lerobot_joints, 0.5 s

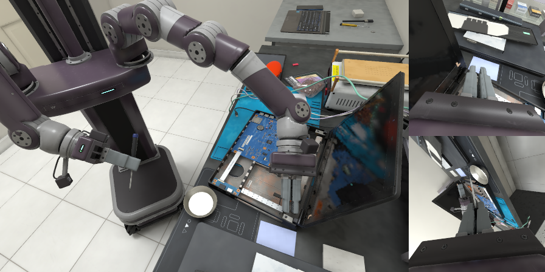R joints -21 4 72 79 126 43 145, 457 96 893, 43 76 -49, -67 -9 -74, 9. L joints 34 76 18 33 73 54 66, 675 394 808, 71 -46 -54, -54 -84 0, 8. Torso joints 647. Camera 811 177 1291, -66 19 -73, 38 92 -10
{"right_j1.pos": -20.9, "right_j2.pos": 4.3, "right_j3.pos": 71.6, "right_j4.pos": 79.2, "right_j5.pos": 126.2, "right_j6.pos": 43.5, "right_j7.pos": 145.4, "right_grip.pos": 9, "left_j1.pos": 33.9, "left_j2.pos": 76.1, "left_j3.pos": 17.6, "left_j4.pos": 32.7, "left_j5.pos": 73.3, "left_j6.pos": 54.0, "left_j7.pos": 65.5, "left_grip.pos": 9, "t1.pos": 646.5}

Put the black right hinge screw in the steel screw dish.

{"right_j1.pos": -20.9, "right_j2.pos": 4.2, "right_j3.pos": 71.6, "right_j4.pos": 79.2, "right_j5.pos": 126.2, "right_j6.pos": 43.5, "right_j7.pos": 145.4, "right_grip.pos": 0, "left_j1.pos": 33.1, "left_j2.pos": 79.8, "left_j3.pos": 16.2, "left_j4.pos": 30.5, "left_j5.pos": 73.8, "left_j6.pos": 53.3, "left_j7.pos": 65.6, "left_grip.pos": 10, "t1.pos": 646.6}
